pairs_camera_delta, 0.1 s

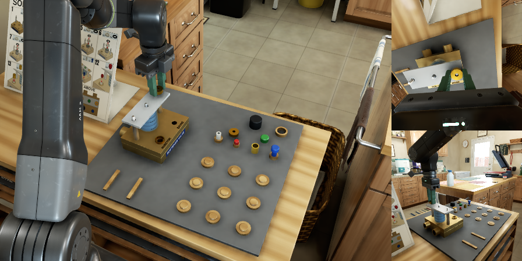R -107 -119 1114, 0 71 71, 57 -58 58, 27. Base. Camera 1677, -1 -71 -71

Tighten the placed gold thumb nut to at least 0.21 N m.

position x=+0 y=+0 z=+1 rotation rx=+0.1 ry=+18.1 rz=+18.0 grip=-8 | base forward=+0 left=+0 turn_left=+0.0
